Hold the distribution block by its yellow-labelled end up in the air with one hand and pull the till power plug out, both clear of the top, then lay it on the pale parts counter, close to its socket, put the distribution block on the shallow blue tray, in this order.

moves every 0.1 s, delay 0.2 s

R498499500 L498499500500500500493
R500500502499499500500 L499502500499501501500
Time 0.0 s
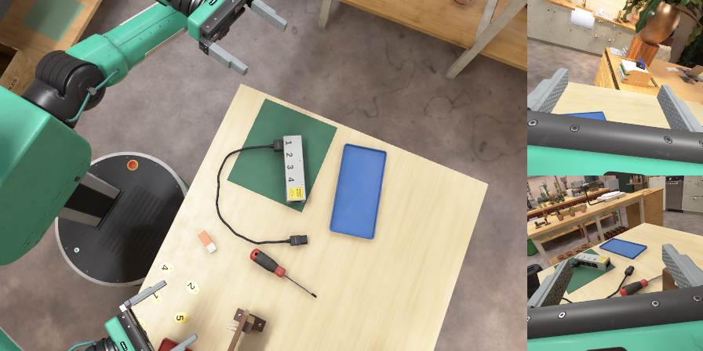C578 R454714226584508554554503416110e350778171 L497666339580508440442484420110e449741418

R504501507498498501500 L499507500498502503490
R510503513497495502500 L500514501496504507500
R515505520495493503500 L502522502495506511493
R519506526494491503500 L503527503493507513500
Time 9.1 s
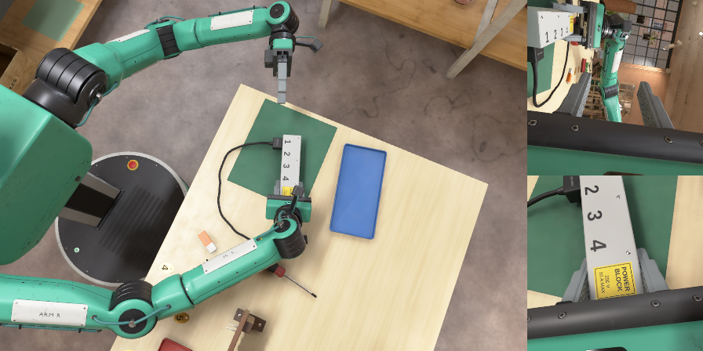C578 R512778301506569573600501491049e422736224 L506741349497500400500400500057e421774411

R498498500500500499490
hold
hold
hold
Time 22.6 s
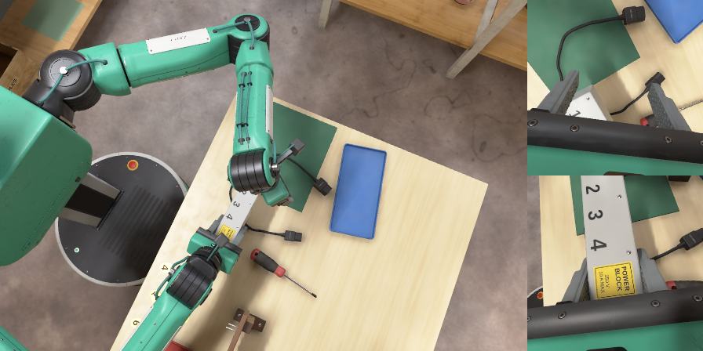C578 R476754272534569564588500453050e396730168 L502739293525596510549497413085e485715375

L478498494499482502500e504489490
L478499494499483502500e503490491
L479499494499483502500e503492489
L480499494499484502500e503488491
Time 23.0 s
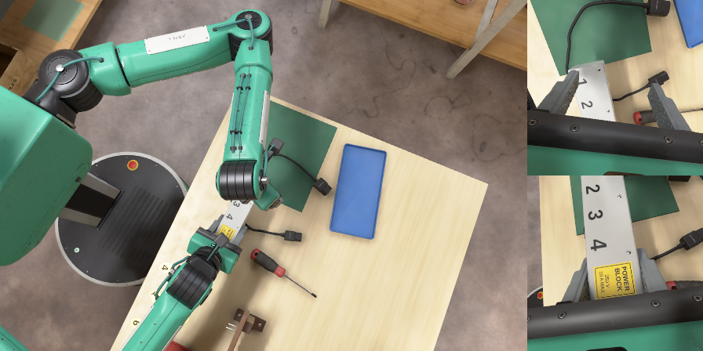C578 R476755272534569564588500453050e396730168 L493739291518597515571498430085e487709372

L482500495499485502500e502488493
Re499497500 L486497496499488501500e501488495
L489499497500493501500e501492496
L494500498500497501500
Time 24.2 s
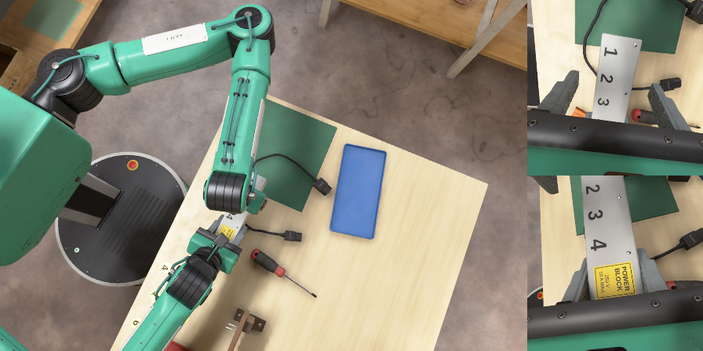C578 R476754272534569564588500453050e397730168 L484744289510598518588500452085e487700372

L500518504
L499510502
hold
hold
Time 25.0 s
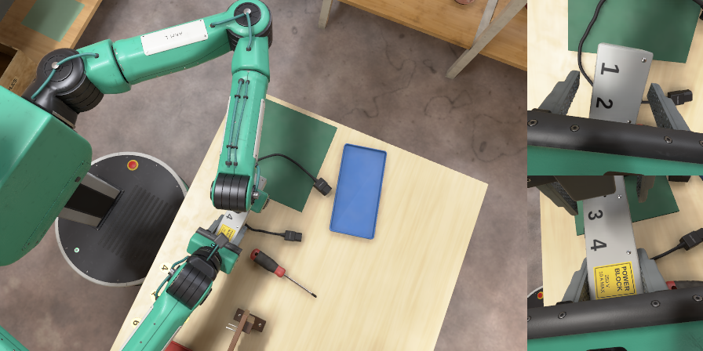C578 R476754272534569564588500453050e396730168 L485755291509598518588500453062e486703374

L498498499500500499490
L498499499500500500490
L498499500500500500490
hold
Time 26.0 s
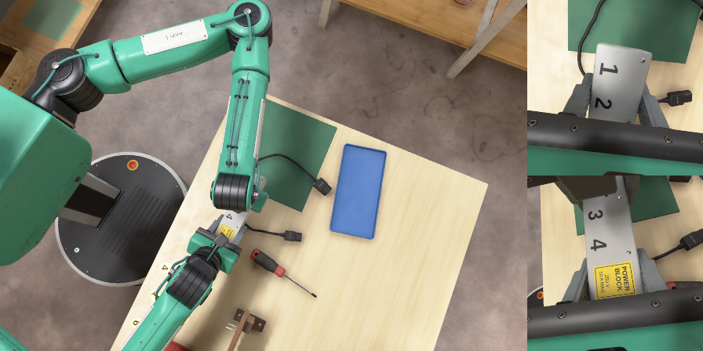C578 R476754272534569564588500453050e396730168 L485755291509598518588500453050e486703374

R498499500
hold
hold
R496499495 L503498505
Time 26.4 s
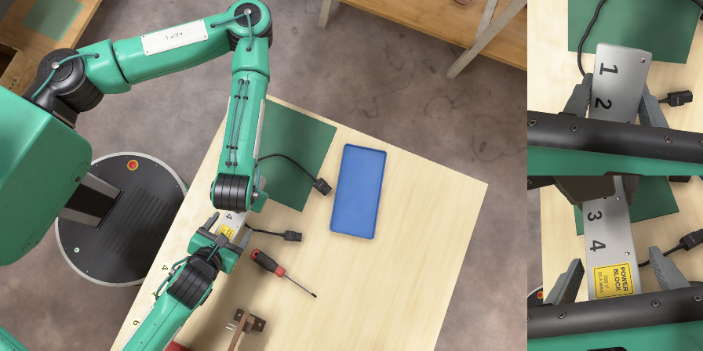C578 R476754272534569564588500453080e396730168 L485755292510598519588500453050e486703374

R492499488 L509498512
R487498480 L519499516500499500500
R482496473 L529501517500497500500
R476492470 L539503512499496500500
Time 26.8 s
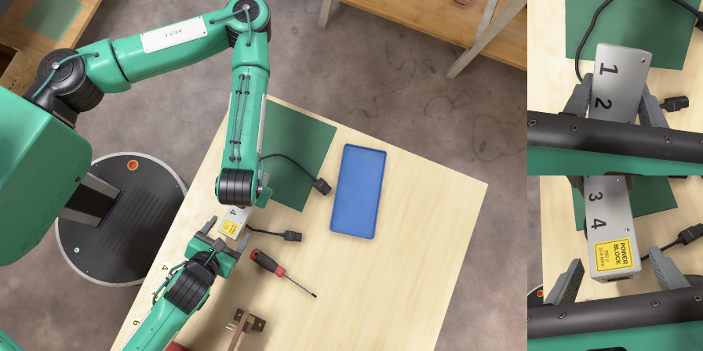C578 R473754267534569564588500453080e392731164 L490755296510598519589500454050e485703379

R472488470 L545503507499495500500
R471486474 L548503505500495499500
R473485479 L548504505500495499500
R479488486 L547504505500495499500e505499489
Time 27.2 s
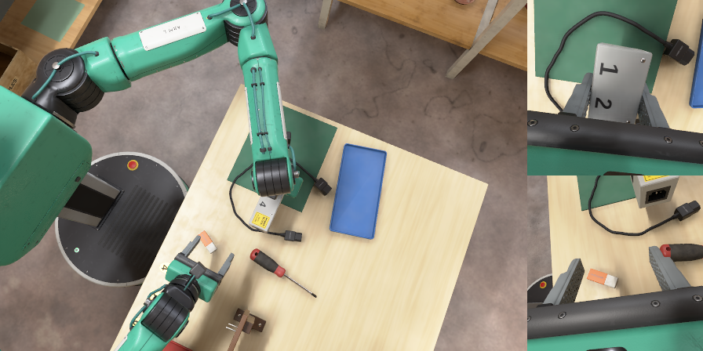C578 R462750254534569564588500453080e380729154 L510757300508598519592500460050e484705381

R486492491 L547504505499494499500e506499486
R493496495 L548505505499494499500e506501484
L547507506499495499500e506503482
R499499500 L546508507500496499500
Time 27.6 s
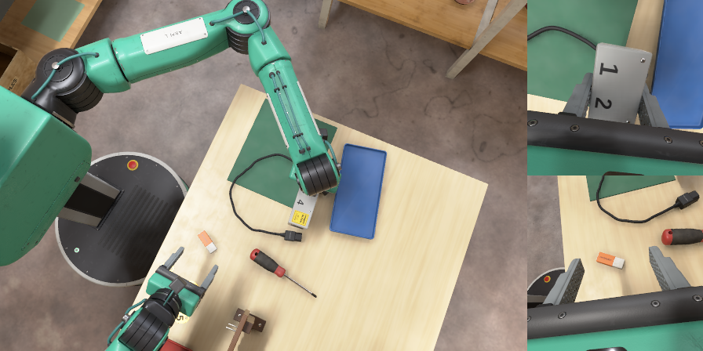C578 R456746250534569564588500453080e373727150 L531761303506598520595500468050e486705376

L545510508500496499500
L542511508499496499500
L537510508499496499500
L527508505500497499500
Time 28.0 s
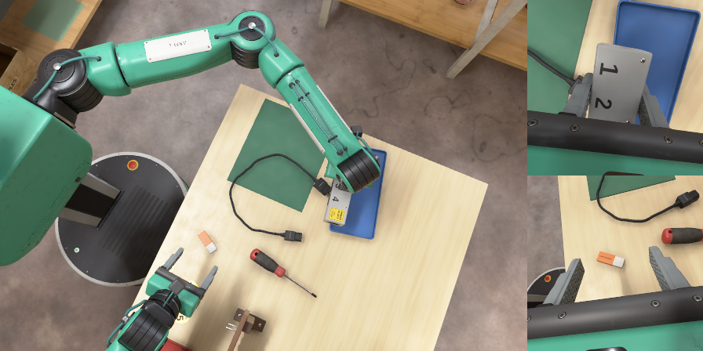C578 R456746250534569564588500453080e374727150 L551766307505598520597500475050e488707367

L517504503500498499500
L508500501
hold
hold
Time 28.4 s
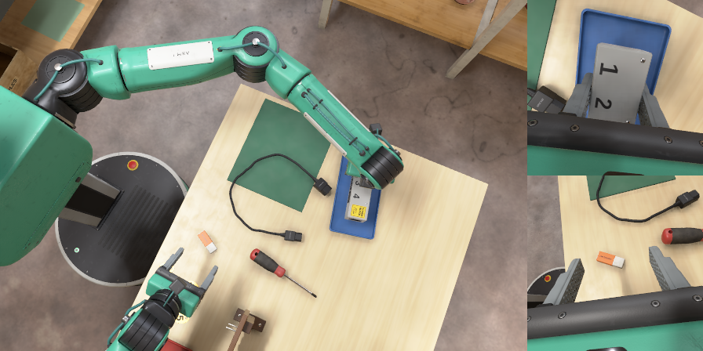C578 R456746250534569564588500453080e374727150 L561769309505598521598500478050e489709361

L498498499
hold
hold
L498497499
R498499500 L498496499
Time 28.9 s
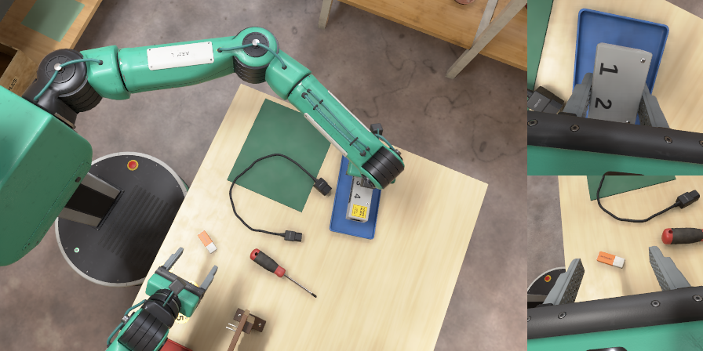C578 R456746250534569564588500453080e374727150 L561769309505598521598499478050e489709361

hold
hold
hold
L497502500
L496507500
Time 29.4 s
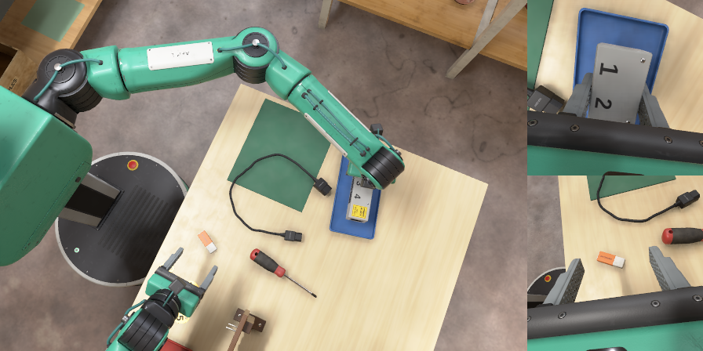C578 R456746250534569564588500453080e374727150 L561769308505598521598499478050e489709361

L496512501
L496514501
L497512500
L498507499499500500522e501501495
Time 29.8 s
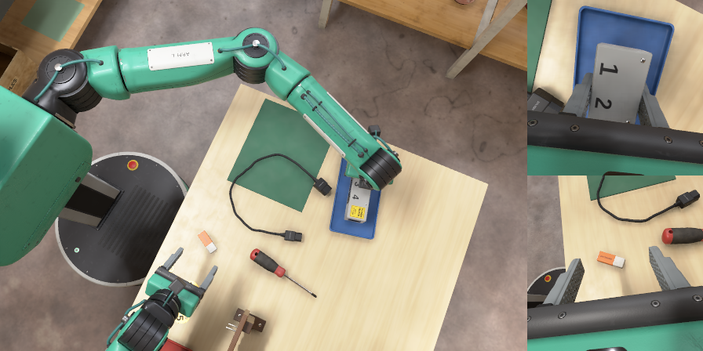C578 R456746250534569564588500453080e374727150 L560774309505598521598500478050e489711362

L498502499
L498499500
hold
hold
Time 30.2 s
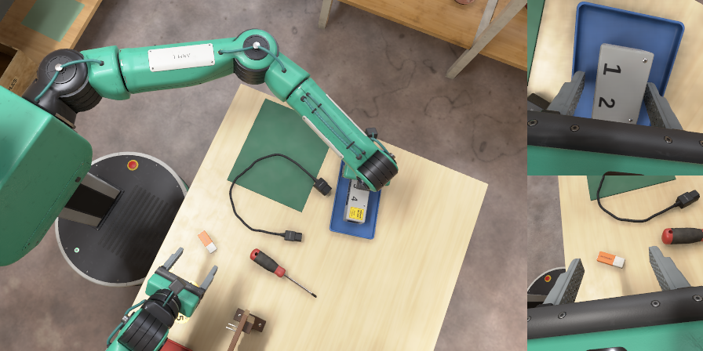C578 R456746250534569564588500453080e374727150 L559777309505598520598499478072e489711362

hold
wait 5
L498492500501500500505
L498483499501500500511
L498473498
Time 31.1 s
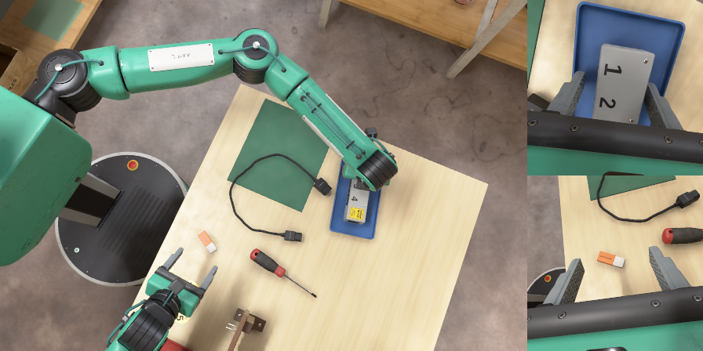C578 R456746250534569564588500453080e374727150 L559776309505598520598500478077e489711362

L496467498500500500505
L490461498
L484459498
L479459499
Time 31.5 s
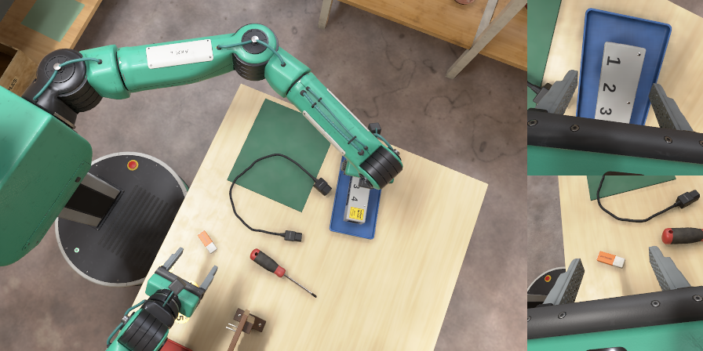C578 R456746250534569564588500453080e374727150 L558763308505598520598500478088e489706363

L478461500e497484510
L483470499500500500500e498485505
L489481499e499491501
L494491500500500500500e501498498
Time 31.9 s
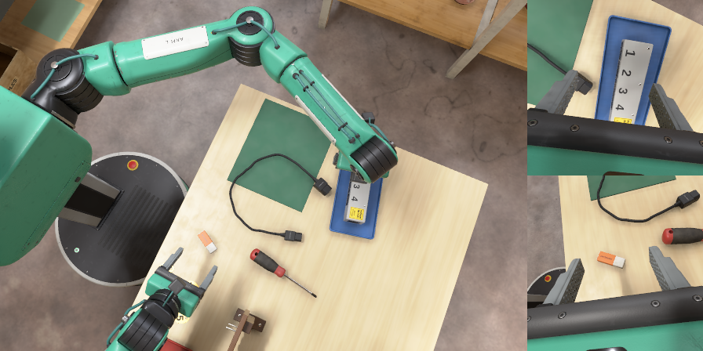C578 R456746250534569564588500453080e374727150 L550747308505598520598499478088e487699369

L497497500
L498499500
hold
hold
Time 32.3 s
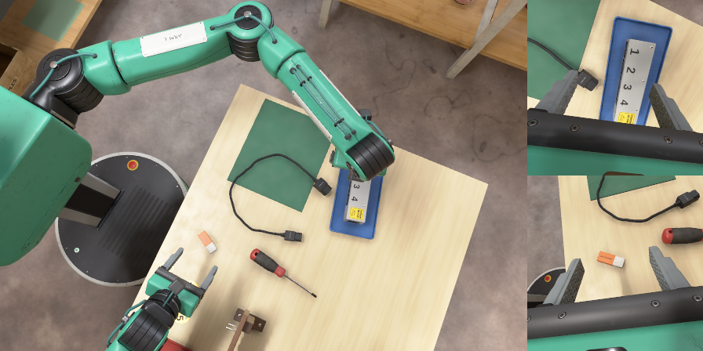C578 R456746250534569564588500453080e374727150 L549745308505598520598499478088e487698370

hold
hold
hold
hold
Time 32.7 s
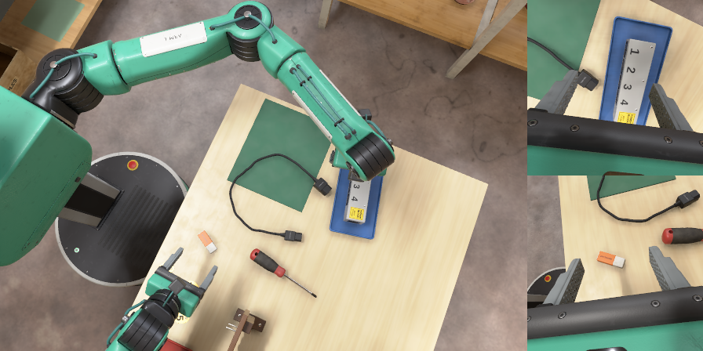C578 R456746250534569564588500453080e374727150 L549745308505598520598499478088e487698369

hold
hold
hold
hold
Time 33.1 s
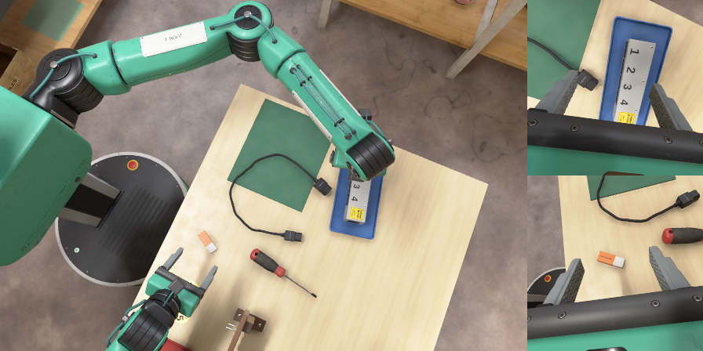C578 R456746250534569564588500453080e374727150 L549745308505598520598499478088e487698369

done
